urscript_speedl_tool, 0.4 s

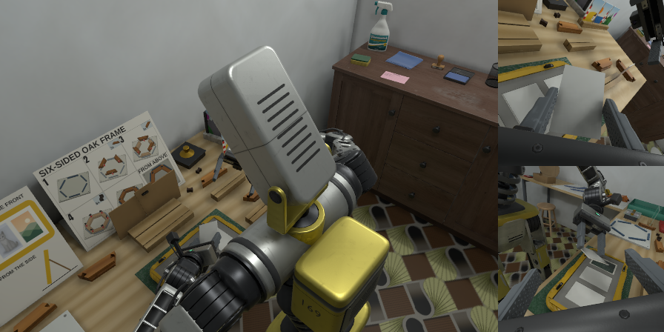R -73 820 817, -26 25 -93, -91 -40 15, 110. L -151 897 669, 19 42 88, 92 -38 -2, 59. Base. Camera 1014, -2 67 74, 100 3 0

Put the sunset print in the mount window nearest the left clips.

speedl(in_tool([-0.032, -0.005, -0.069, -0.59, -0.45, 0.84]), a=5) # right
rq_move(0) # right
speedl(in_tool([-0.063, -0.098, -0.043, 1.13, -0.20, -0.31]), a=5) # left
rq_move(127) # left
set_base([0.000, 0.000, 0.000])
